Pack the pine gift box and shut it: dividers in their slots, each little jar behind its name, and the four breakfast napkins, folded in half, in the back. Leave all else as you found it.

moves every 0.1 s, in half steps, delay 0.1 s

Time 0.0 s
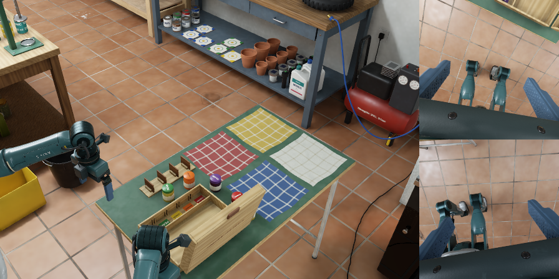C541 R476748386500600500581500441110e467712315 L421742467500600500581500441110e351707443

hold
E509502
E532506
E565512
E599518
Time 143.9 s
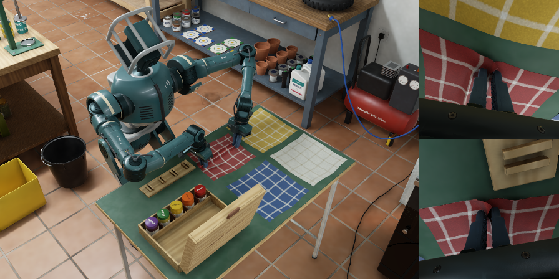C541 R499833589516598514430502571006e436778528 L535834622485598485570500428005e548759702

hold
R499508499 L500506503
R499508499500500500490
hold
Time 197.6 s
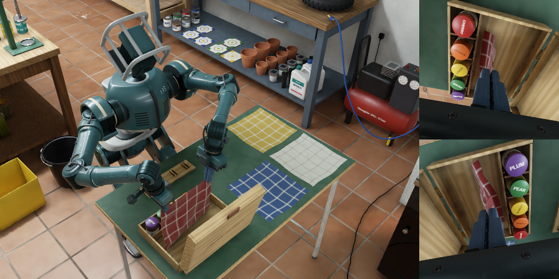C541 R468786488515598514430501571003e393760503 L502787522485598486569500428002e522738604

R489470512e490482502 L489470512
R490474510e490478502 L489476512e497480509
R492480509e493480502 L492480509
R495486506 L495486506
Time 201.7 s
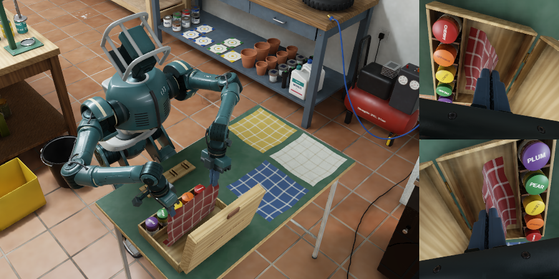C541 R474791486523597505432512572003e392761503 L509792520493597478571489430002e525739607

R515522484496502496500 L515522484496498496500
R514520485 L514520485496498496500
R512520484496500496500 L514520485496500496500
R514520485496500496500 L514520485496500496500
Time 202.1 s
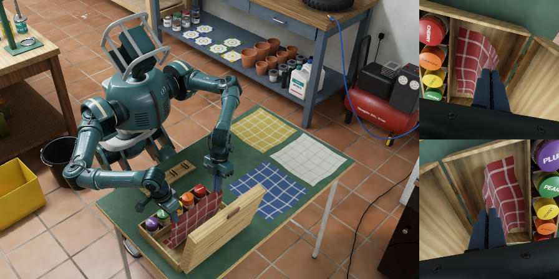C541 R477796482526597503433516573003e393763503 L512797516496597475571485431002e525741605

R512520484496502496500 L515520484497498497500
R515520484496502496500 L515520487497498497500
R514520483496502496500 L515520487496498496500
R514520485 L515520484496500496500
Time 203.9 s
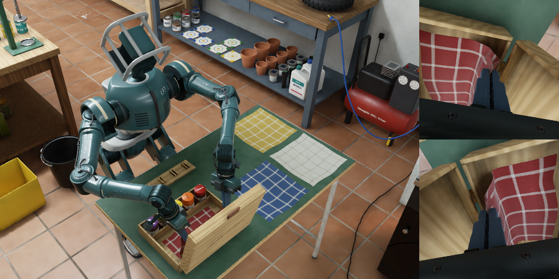C541 R486808473533594495436527573003e398768503 L520809507503594467571475435002e523750601

R500510497 L500510497503502500500
R500514494 L500514497
R500520494500500503500 L498518496
R500522494500498503500 L500522497501500501500
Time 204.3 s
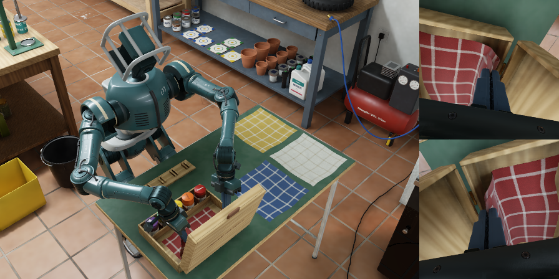C541 R486810473533594495437526573003e398769503 L520811507503595468571476434002e522751600

R497524497503498503500 L496524499504500501500
R493524499504498504500 L492524500506502503500
R489522503504498504500 L489524506506502505500
R487522507506498505500 L488522510506502505500
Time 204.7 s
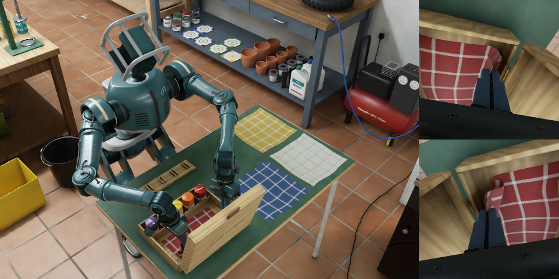C541 R485815472531595497435524572003e399771504 L519816506501595470571478433002e520754598

R486520509507500507500 L485518510506502505500
R485518510506500508500 L483516512506502505500
R485516510504498507500 L483516512507502507500
R483516512506498505500 L485516513507502507500
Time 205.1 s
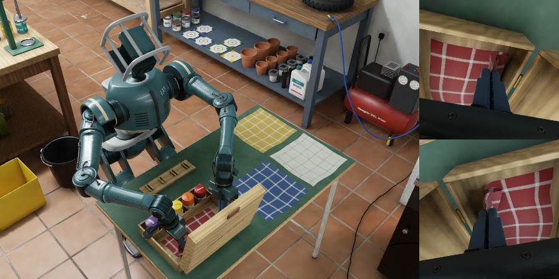C541 R483819474527596502433517573003e399772504 L516820508497597474571484431002e521757598

R483516512507498507500 L483516512507502507500
R483516512507498507500 L483516512506502505500
R485516510507498507500 L486516512506502505500
R485516510507498507500 L485516513507502507500
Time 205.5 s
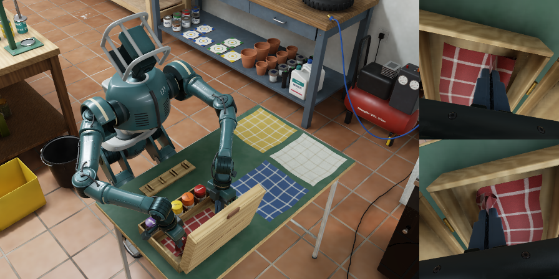C541 R479822476522597506432511572003e398773504 L513823511492597479570490429002e520758597

R486516512506498505500 L486514512507502507500
R485514510506498505500 L485514510506502505500
R486512509506498505500 L486512509506500505500
R489510506503498506500 L489510509504500504500
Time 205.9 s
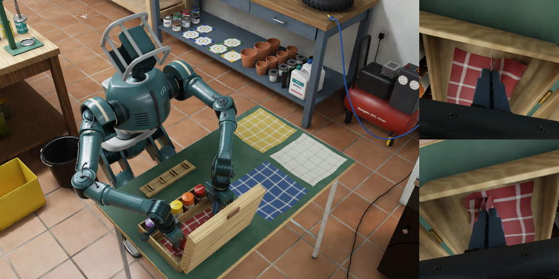C541 R476825479518598511430505572003e397774504 L510826513487598483569497428002e520760597

R495508506 L495506506503500503500
R496504504501500501500 L496504504
R497502500
hold
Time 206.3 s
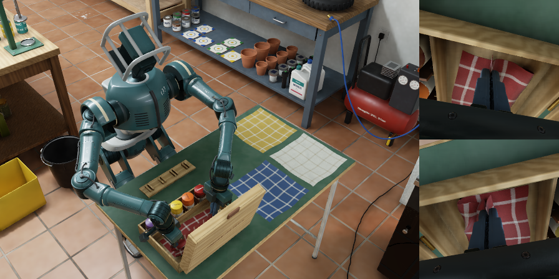C541 R475827480516598513430502571003e397775504 L508828515485598486569500428002e520761597

hold
hold
R501498499 L501498499
R501496499 L501496499
R504490498499500499500 L504490498500500497500
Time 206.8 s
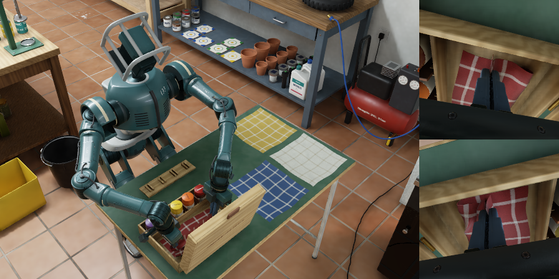C541 R475827480516598513430502571003e397775504 L508828514485598486570500428002e520761597

R506484497497500497500 L507484496498500496500
R508478494496502496500 L508478494496500496500e500478500
R508474491494502495500 L510476493494498495500
R510472493493502493500 L511472491494498495500
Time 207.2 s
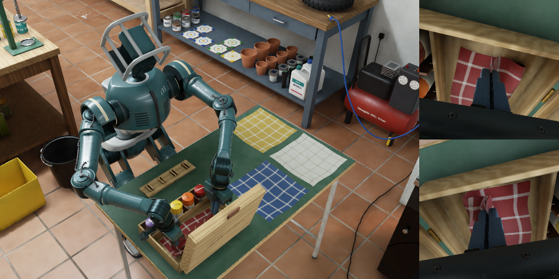C541 R476823479518598511430505572003e397774504 L510824513488598484570497428002e520759597

R510470493494502495500 L510472493494498495500
R510472493494502495500 L511470491494498495500
R511472491494502495500 L511472491494498495500
R512472490493502493500 L512474490493498493500
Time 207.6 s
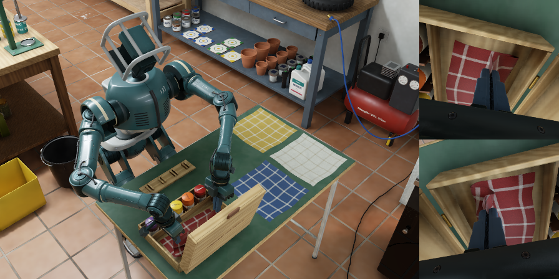C541 R478817477522597506432511572003e396771504 L512818512492598479571491430002e521755598

R512474490493502493500 L514474488493498493500
R512478490493502493500 L515478487493498493500
R514480485493502493500 L517480485493498493500
R515482487491502492500 L515482487491498492500
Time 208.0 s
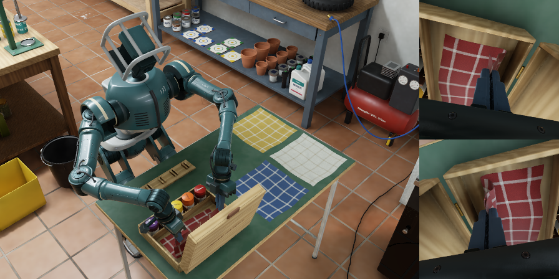C541 R481812475527596501433518572003e396770503 L515813509497597474571484431002e521752598

R515484487491502492500 L515484487491498492500
R512486487493502493500 L515484487493498493500
R514486485493502493500 L517486485493498493500
R514488485493502493500 L517488485493498493500
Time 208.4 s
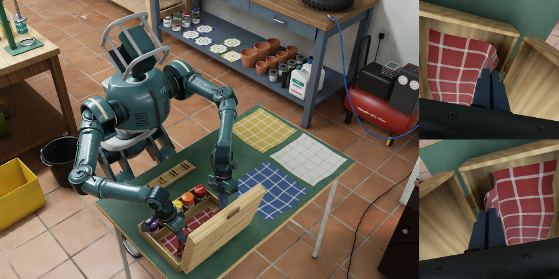C541 R484809472532595495436526572003e396769503 L518810506503595469571476434002e521750599

R512490487493502493500 L515490487491498492500
R512498487493504493500 L515496487493498490500
R512504487491504492500 L515504487494498492500
R511514488493502493500 L512512487493496493500
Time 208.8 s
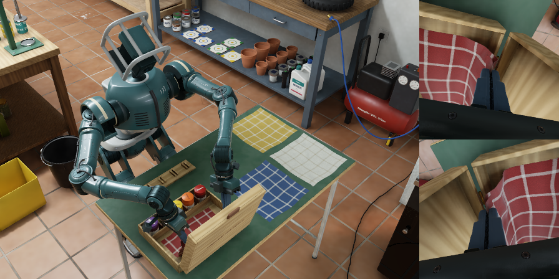C541 R487807469537592490439533572003e397769503 L521808503509593464570468436002e520749599

R510518487493502493500 L511518488493496493500
R510518490494502495500 L508520491494498495500
R507516493494502495500 L507518493496500496500
R504512496 L505512494496500496500
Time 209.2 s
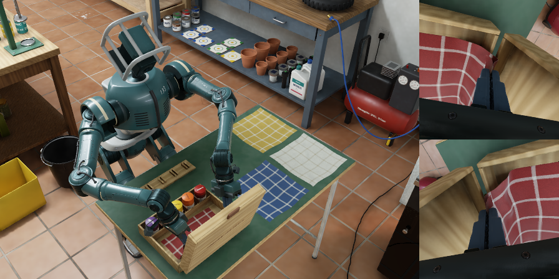C541 R489811467541590485441539571003e396771503 L523812501513591460570463439002e520750598

R501508496 L503506497
R501504499499500499500 L503504500
hold
hold
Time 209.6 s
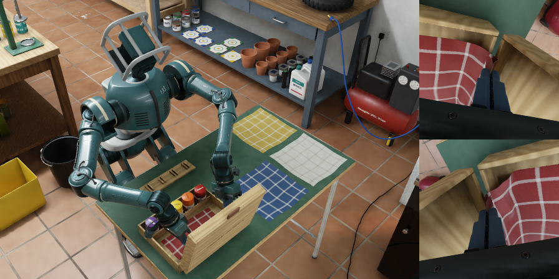C541 R489812467543589484442541571003e396772504 L524813500514590458569461439002e520751598

L500498500
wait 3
R499502499 L500502500
R499504499 L499506501
R497510500501500501500 L497512503500498500500
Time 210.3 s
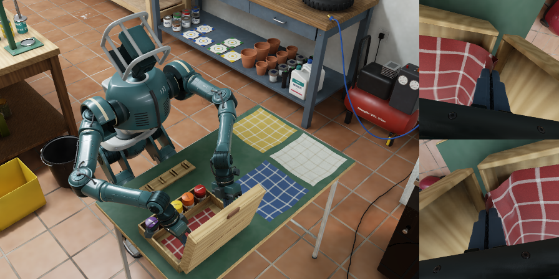C541 R489812467543589484442541571003e396772503 L524813500514590458569461440002e520751598

R496514502 L497514503501498501500
R492514506504498504500 L495512506503500503500
R488508510506498505500 L489510509506502505500
R486504512507498507500 L486506512507502507500
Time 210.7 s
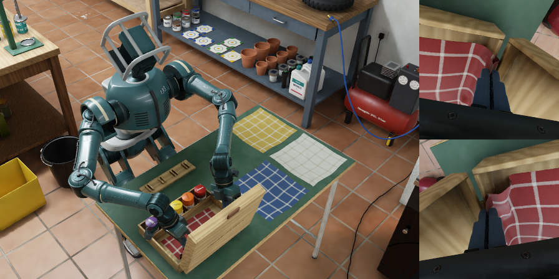C541 R488815467541590486441538571003e395773504 L522816501513590459570463439002e520752598

R486504512506498508500 L486504512507502507500
R488504510506498508500 L486504512507502507500
R486504512507498507500 L488504513507502507500
R486504512509498508500 L488504513507502507500
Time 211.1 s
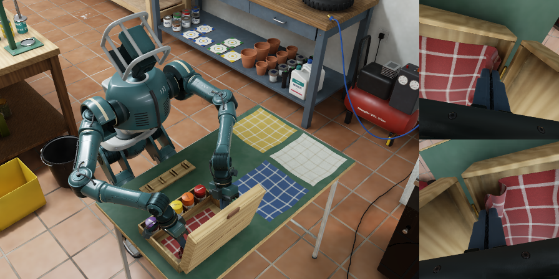C541 R485816470536593491438532572003e395772504 L520817504508593464571470436002e520753598

R485506513509498508500 L485506513509502508500
R486506512507498507500 L485508513509502508500
R485508510507498507500 L486508512507502507500
R485508513507498507500 L485508513507502507500
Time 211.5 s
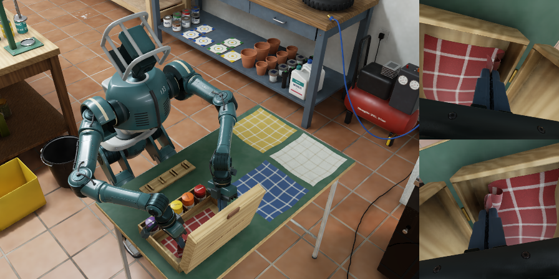C541 R482817472532595497435524572003e395772504 L517818506502595469571477434002e520754598

R485510513507498507500 L486508515507502507500
R485512513507498507500 L488510513507502507500
R486512512507498510500 L486512512507502507500
R488514510507498510500 L486514512509502508500
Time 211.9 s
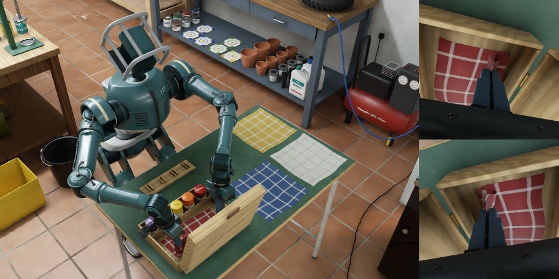C541 R479819475527596502433517573003e395773504 L514820509497597474571484432002e521755598

R488514510507498507500 L486516512509504508500
R488516510507498507500 L488518510507504507500
R488516510507498507500 L489518509507502507500
R489518509507498507500 L489518509507502507500
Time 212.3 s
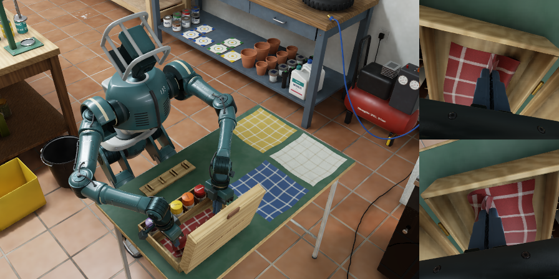C541 R476822477521597508431509572003e395773504 L511823511491598480571492430002e520758597

R489518509507498507500 L489518509507502507500
R490516507506498505500 L490516507506502505500
R492514506506498505500 L495512506504500504500
R494510503 L496508504503500503500
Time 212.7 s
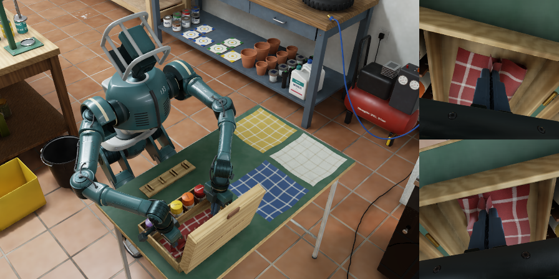C541 R474826479517598513430503571003e396774504 L509827513486598484570498429002e519761596

R497506503 L497506503
L499502501501502501500
hold
L500500500
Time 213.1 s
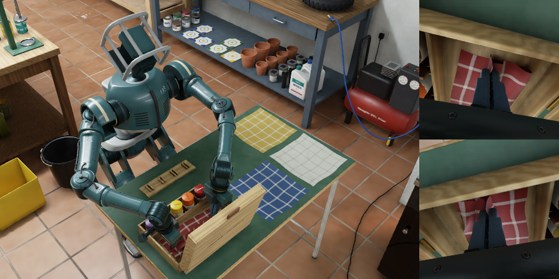C541 R474827480516598514430501571003e396775504 L508828513485598486569500428002e519762596

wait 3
R501498499 L503498500
R503496500500500503500 L504496501
R506492503 L507492501
R507492504 L509492503
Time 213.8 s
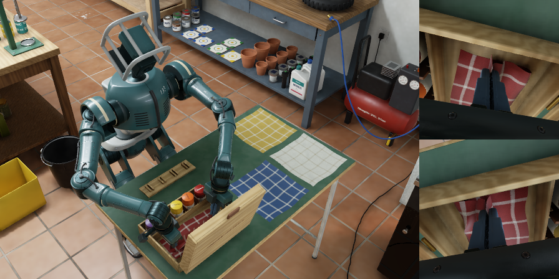C541 R474826479516598514430501571003e397775504 L509828513485598486569500428002e519762596

R509492505 L510492504
R506498508 L507498507
R503504508 L506502508
R499508507 L502508507
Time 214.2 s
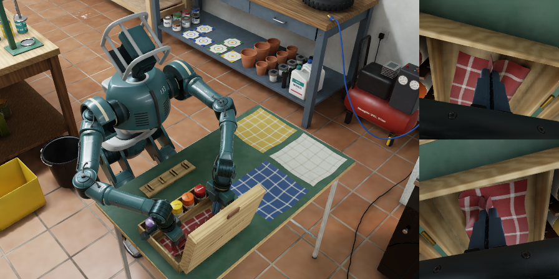C541 R476825481515598514430501571003e398774504 L510826514485598486570500428002e520761597

R499508507 L500508506
R499506504 L500506506
R500504503
L501502501
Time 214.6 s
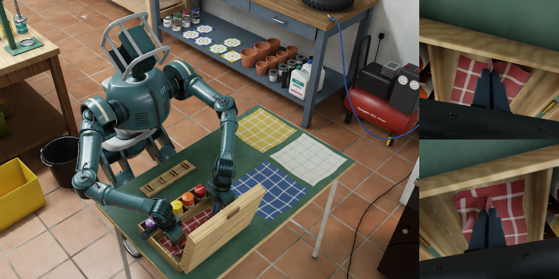C541 R476826482515598514430501571003e398775504 L511828516485598486570500428002e522761598

L500502500
hold
hold
R496500499 L499500499
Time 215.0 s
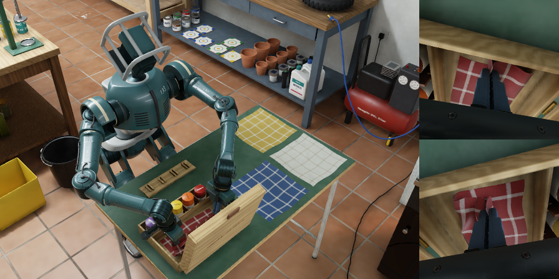C541 R476827482515598514430501571003e398775504 L511828516485598486570500428002e522761598

R492500500 L496500496
R489500500 L494500495
R489500500500500500512 L496500496500500500512
R490500502 L494500500
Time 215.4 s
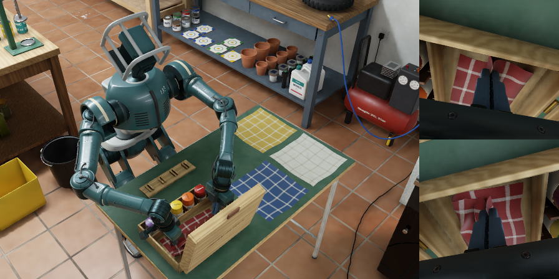C541 R474827482515598514430501571004e396775504 L510828515485598486569500428002e521761597

R492500506500498500516 L492500506500500500520
R493500510 L492498509
R493500510500500500511 L495498509500500500512
R493500507e487492499 L493500507
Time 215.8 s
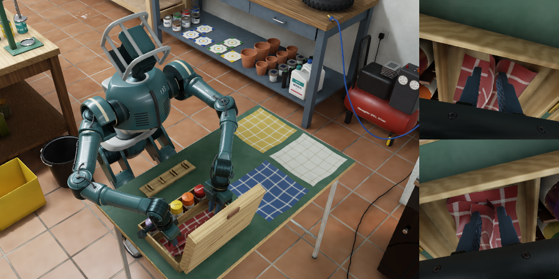C541 R472827484515598514429501571028e394775504 L508828516485598486570500428028e522761598

R493500507500500500511 L493502507500500500511
R493498507 L493500507
R493500507 L493500507
hold
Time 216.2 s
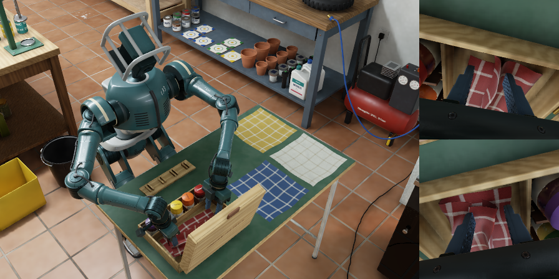C541 R471827485515598514429501571044e392774504 L507828517485598486570500428044e523760599

R499500501 L497500503
hold
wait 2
R500498500 L500496500
R500492500 L500492500
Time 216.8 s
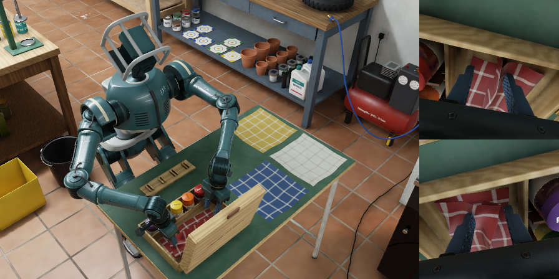C541 R470827485515598514429501571044e391774504 L507828518485598486570500428044e524760600

R500484500 L500484500
R500476500 L500476500
R501468501 L499468499
R501462501501500499500 L497462500
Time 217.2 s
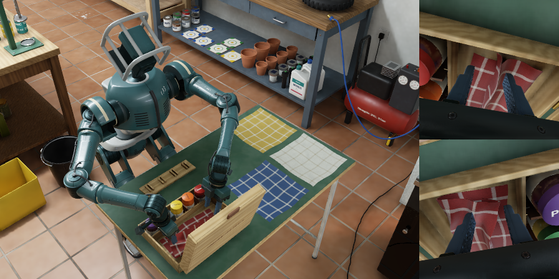C541 R470824485515598514429501571044e391773503 L507825518485598486570500428044e524758600

R501460501 L499458501
R500458500 L499458501e497470503
R500456500 L499458501
R500460500 L499460501
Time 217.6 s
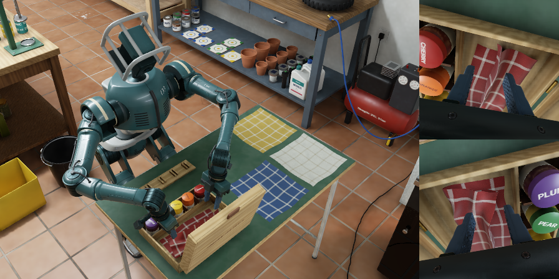C541 R470815486515598514429501571044e391770503 L506816518485598486570500428044e524753601

R501466501 L500464500
R501474501 L500472500
R500480500 L500480500
R500488500 L500488500
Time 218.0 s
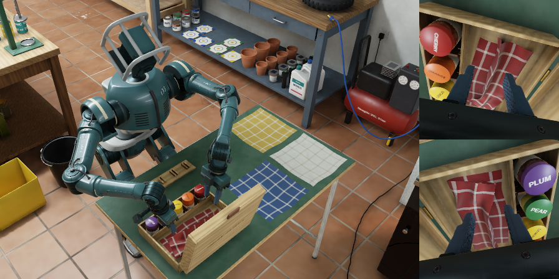C541 R470808486515598514429501571044e391767503 L506809518485598486570500428044e523749601

hold
hold
hold
R500502500 L500504500
R501506501 L501508499
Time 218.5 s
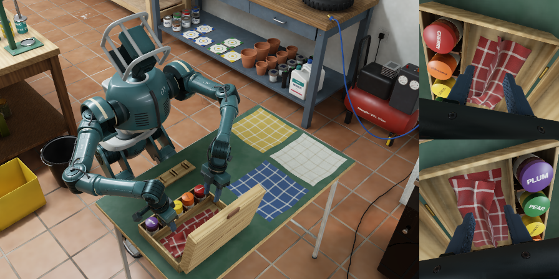C541 R470807486515598514429501571044e392767503 L506807518485598486570500428044e523748601

R503512503 L504512498499500501500
R504518504500502500500 L506518497
R507524507 L508524494497500503500
R509530508 L510530493496500504500
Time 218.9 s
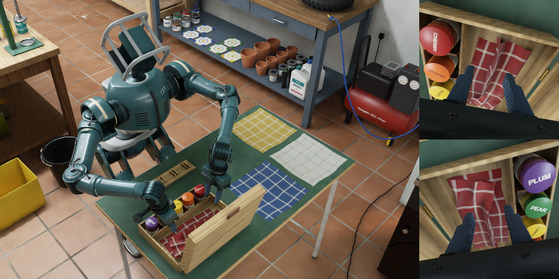C541 R471809486515598514430501571044e392768503 L507810518484598485570500428044e523750601

R507532510 L511532494496500504500
R506534508 L511532494496500504500
R506534505499500499500 L508534494
R504534504 L507536496497500503500
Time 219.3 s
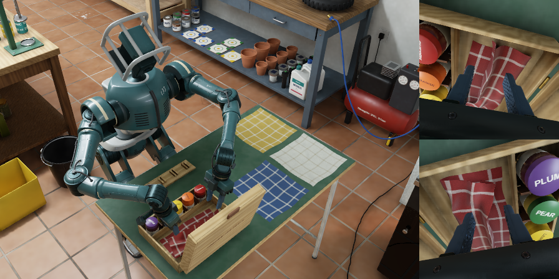C541 R473815488516598514430501572044e392770503 L509816517481597483569501428044e525755601

R502534504 L503536497
R500534503 L504534498
R501534501 L501534499
R500532500 L500534500
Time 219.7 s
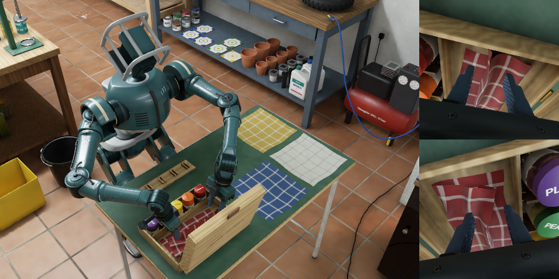C541 R473823489516598514430501572044e392773503 L510824516480596482569501428044e525759601

R500528500 L500530500
R500524500 L500524500
R500516500 L500514500
R500510500 L500510500
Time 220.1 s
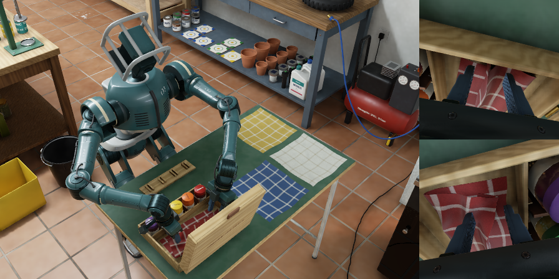C541 R473829489516598514430502571044e392776504 L510830516480596482569501428044e524763600

hold
hold
hold
hold
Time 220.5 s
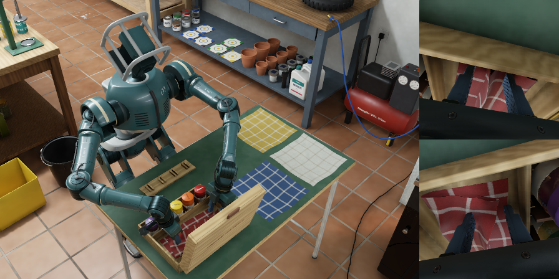C541 R473830489516598514430502572044e392776504 L510831516480596482569501428044e524763600

R501500499500500500490 L500500500500500500490
R503500497500500500480 L499500501500500500480
R503500497
R503500497500500500490 L500498500500500500482
R504502496500500500490 L500500500
